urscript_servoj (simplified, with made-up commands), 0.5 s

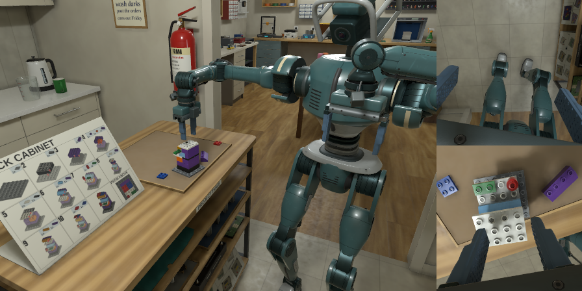R joints 82 88 -78 108 -89 94 105, 368 -454 159, 0 0 -100, -100 -9 0, 49. L joints 118 40 -93 108 -65 98 -110, 393 140 302, 0 0 -100, 0 -100 0, 110. Torso joints 430. Base. Camera 1107 321 613, -69 -58 -43, -64 77 -1
right: servoj([1.4380, 1.5363, -1.3636, 1.8891, -1.5530, 1.6425, 1.8312])
right: rq_move(142)
left: servoj([2.0581, 0.6915, -1.6164, 1.8862, -1.1301, 1.7039, -1.9246])
left: rq_move(0)
set_torso([0.430])
set_base([0.000, 0.000, 0.0000])

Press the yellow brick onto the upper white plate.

right: servoj([1.4650, 1.7870, -1.5060, 1.8334, -1.5588, 1.5274, 1.3081])
right: rq_move(190)
left: servoj([2.0588, 0.6914, -1.6155, 1.8858, -1.1293, 1.7050, -1.9244])
set_base([0.000, 0.000, -0.0003])
